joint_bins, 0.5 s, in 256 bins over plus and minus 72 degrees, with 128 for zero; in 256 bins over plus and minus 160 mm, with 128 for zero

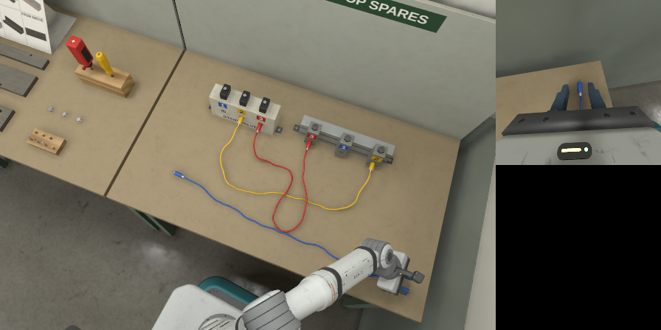R joints 34 17 108 -53 43 92, 460 -415 70, 1 -66 -75, -100 -1 0, 36. Torso joints 328. Camera 185 -40 1250, 31 17 -93, 46 -89 0

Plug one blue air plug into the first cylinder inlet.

130 134 130 120 124 138 85 128
